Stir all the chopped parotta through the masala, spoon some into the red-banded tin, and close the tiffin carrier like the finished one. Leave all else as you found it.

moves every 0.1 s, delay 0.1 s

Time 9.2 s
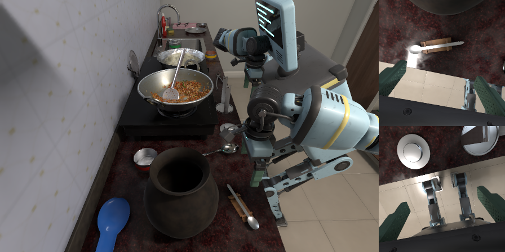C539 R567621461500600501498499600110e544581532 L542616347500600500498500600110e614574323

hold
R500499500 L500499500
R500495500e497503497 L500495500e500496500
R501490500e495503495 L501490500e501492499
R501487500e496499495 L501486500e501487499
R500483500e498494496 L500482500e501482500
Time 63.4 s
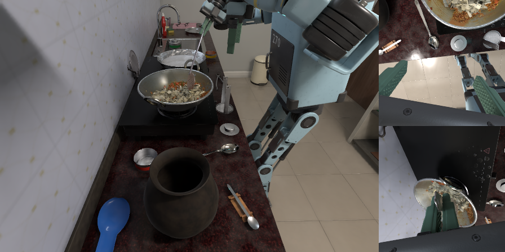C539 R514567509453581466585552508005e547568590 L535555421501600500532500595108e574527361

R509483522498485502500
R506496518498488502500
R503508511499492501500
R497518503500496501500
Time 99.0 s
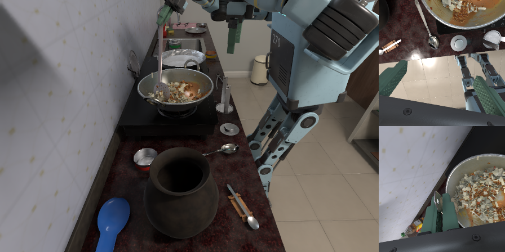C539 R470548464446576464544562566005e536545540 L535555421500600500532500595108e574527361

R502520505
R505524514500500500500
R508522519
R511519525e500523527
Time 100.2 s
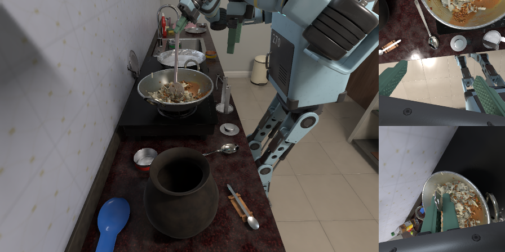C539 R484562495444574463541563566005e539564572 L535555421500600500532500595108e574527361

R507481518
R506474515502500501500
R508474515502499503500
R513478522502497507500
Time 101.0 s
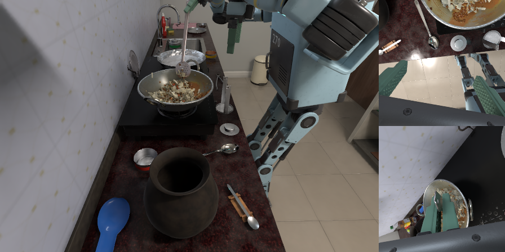C539 R496545516435567463525565572005e545559590 L535555421500600500532500595108e574527361

R508514511501498505500
R501522498e506518504
R497525489
R495523480
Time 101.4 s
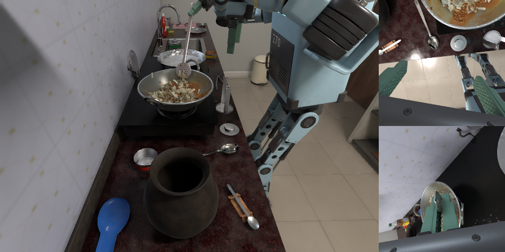C539 R499552520431562462518566573005e552565599 L535555421501600500532500595108e574527361

R494518476
R492516469
R491513464
R490509461
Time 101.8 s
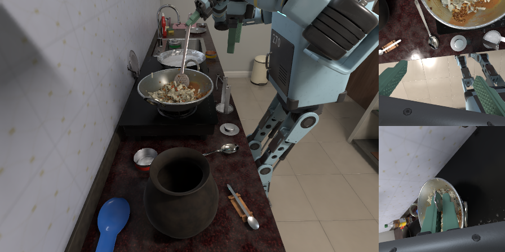C539 R496560508432563462519565574005e548569591 L535555421500600500532500595108e574527361

R490505459
R491502462
R491500465
R491497469e491498471
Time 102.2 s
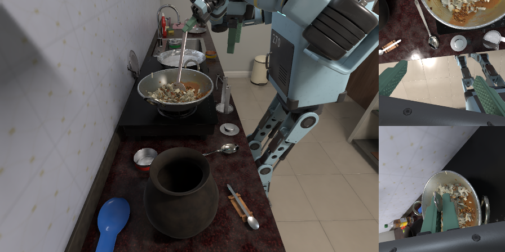C539 R492561491432563462519565574005e541569577 L535555421500600500532500595108e574527361

R493492472
R495483478
R496475485
R497476490
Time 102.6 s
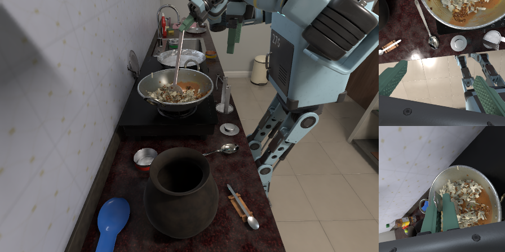C539 R489556480432563463519564574005e538565565 L535555421501600500532500595108e574527361

R498481493498500501500
R499490497
R500496499
hold
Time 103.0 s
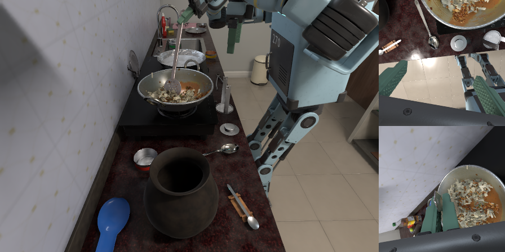C539 R488550478432562462519566573005e536559561 L535555421500600500532500595108e574527361

hold
hold
hold
hold
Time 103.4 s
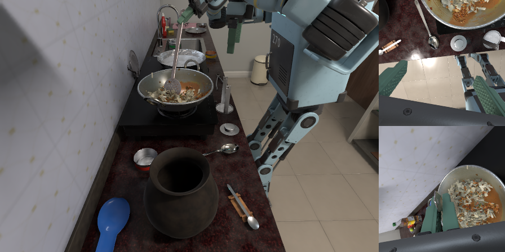C539 R488550478432562462519566573005e536559561 L535555421500600500532500595108e574527361

hold
hold
hold
hold
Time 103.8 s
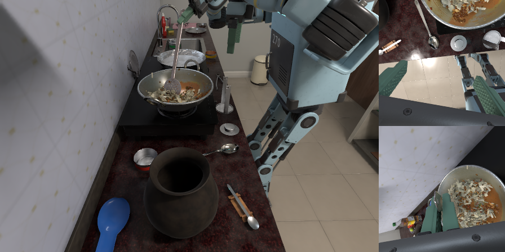C539 R488550478432562462519566573005e536559561 L535555421500600500532500595108e574527361

R497500500499502498500
R493501500498505496500
R489501500496508494500
R485501500494511491500
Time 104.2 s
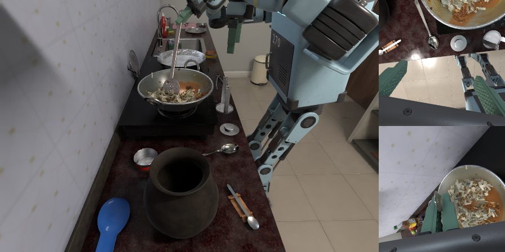C539 R486550478432564464525566571005e536559560 L535555421500600500532500595108e574527361

R481502500492515488500
R477502500491518486500
R476502500491518485500e499491474
R477502500491517485500
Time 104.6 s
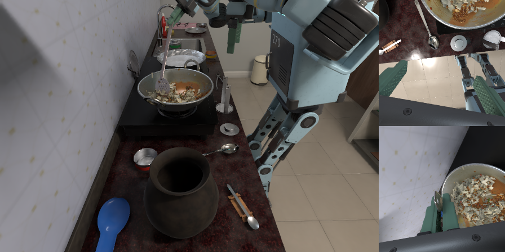C539 R477551478438573471553566553005e535556553 L535555421500600500532500595108e574527361

R480503500493516487500
R485504500494512491500
R491512500496508495500
R497520501498504497500
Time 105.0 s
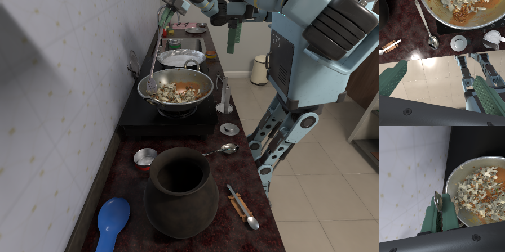C539 R469553478446581476574559533005e536551543 L535555421500600500532500595108e574527361

R506523505
R513523510
R518521513
R521518516
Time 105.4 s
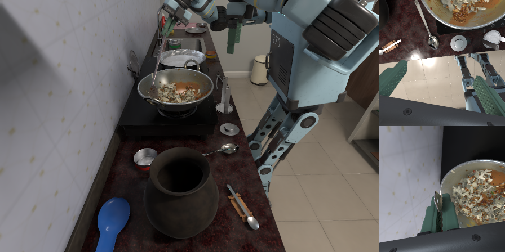C539 R473562481447581476575559530005e536559547 L535555421501600500532500595108e574527361

R526515519e503515527
R531513522e504510532
R534508524e504502535
R534505524e505497534
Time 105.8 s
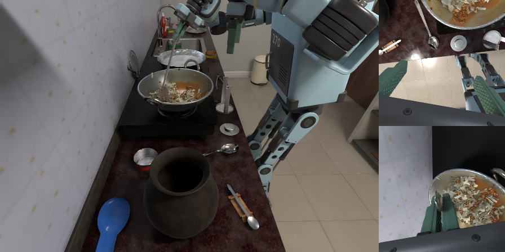C539 R484568489445580475575560529005e537567560 L535555421501600500532500595108e574527361

R531503522e505492531
R528501520e505490527
R524496517e504487522
R522491515e504481520
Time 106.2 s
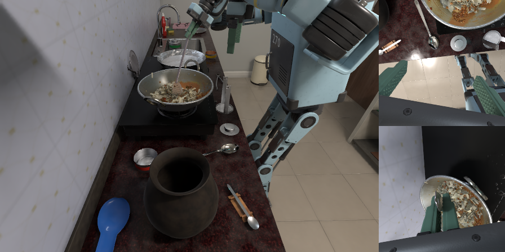C539 R497569499445580475575560529005e540566575 L535555421501600500532500595108e574527361

R517482512e502471516
R514475508501499498500e501469511
R518478502499501498500e501471508
R526482497496505498500e501476506
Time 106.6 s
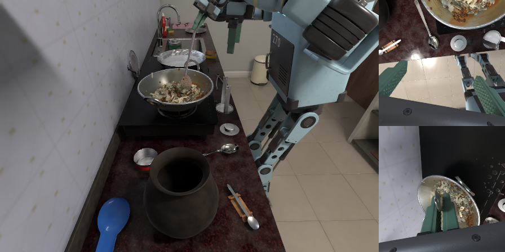C539 R505561503448582476576557530005e541555582 L535555421501600500532500595108e574527361

R536491491492508498500e501479503
R544497485490510497500e501478500
R549500483490511496500e500477495
R549501483490511496500e500473492
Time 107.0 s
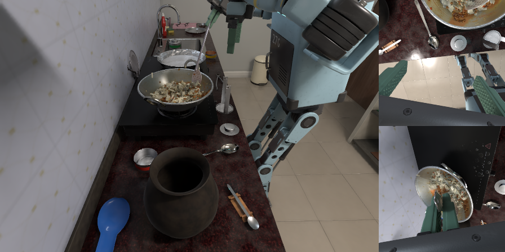C539 R522557499447581474581557513005e542545584 L535555421500600500532500595108e574527361

R539506487492509497500e498482490
R528510491494507497500e496496489
R512516495496503498500e497508495
R498522500
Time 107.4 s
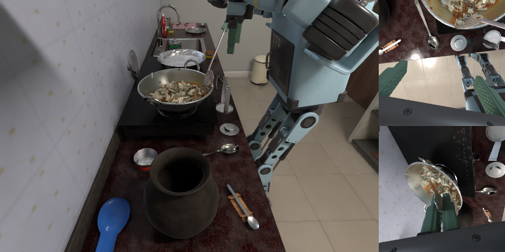C539 R537561494447580472584554496005e541537579 L535555421501600500532500595108e574527361

R488526503
R484525504
R483525505
R481523505
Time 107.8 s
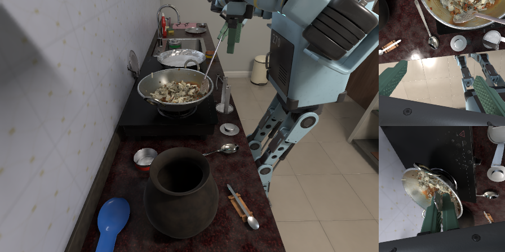C539 R532572495447580471584554496005e541545582 L535555421500600500532500595108e574527361

R473519507500501500500
R466515509
R461510511e506513511
R460506511
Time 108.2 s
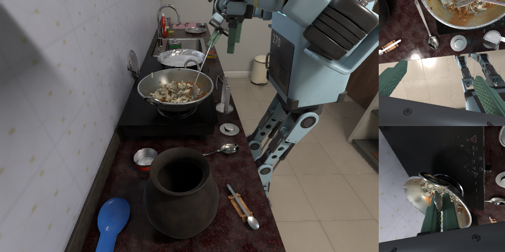C539 R520579498448580470584554496005e544553589 L535555421500600500532500595108e574527361

R462502510
R465500509
R469496509
R473491508
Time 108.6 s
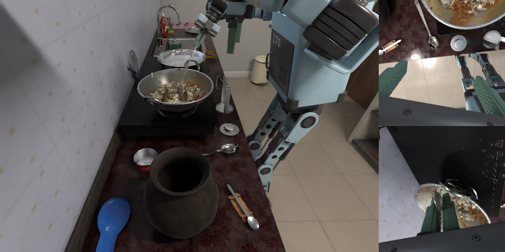C539 R504580502449580470585553496005e546556592 L535555421500600500532500595108e574527361

R479483506501502502500
R485476503501502503500
R490476502500502502500
R493481501
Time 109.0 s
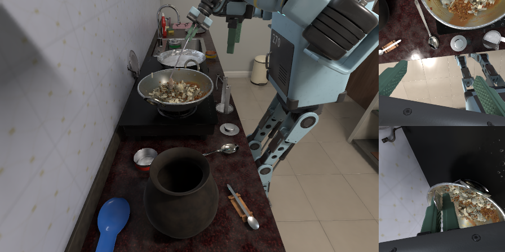C539 R495572504446580472584555496005e545552591 L535555421500600500532500595108e574527361

R496490501
R499496500
hold
R501500500499499500500
